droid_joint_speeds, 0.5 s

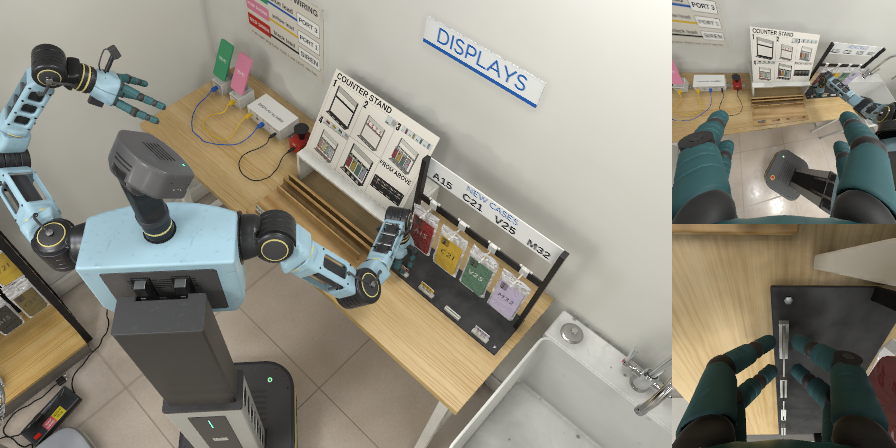R joints -19 41 23 79 35 -84 24, 263 -598 51, -14 -14 -98, 68 -74 1, 15, tips 19 -16 131, 19 16 131, -19 16 131, -19 -15 131. L joints 95 41 -39 109 -69 90 -65, 384 52 666, 22 -71 -67, -85 -48 23, 112, tips 19 66 131, 19 -66 131, -19 -66 131, -19 66 131. Torso joints 901. Base. Camera -613 -326 1587, 56 -4 -83, -6 -100 1

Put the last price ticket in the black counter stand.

[-0.64, -0.33, 0.23, 1.10, -0.32, -0.07, 0.47, 0.86, 0.000, 0.000, 0.000, 0.000, 0.000, 0.000, 0.000, 0.000, 0.000, 0.000, 0.000, 0.000, 0.00, 0.00, 0.00, 0.00, 0.00, 0.00, 0.00, 0.00, 0.000, 0.000, 0.000, 0.000, 0.000, 0.000, 0.000, 0.000, 0.000, 0.000, 0.000, 0.000, -0.001, 0.000, 0.000, 0.000]
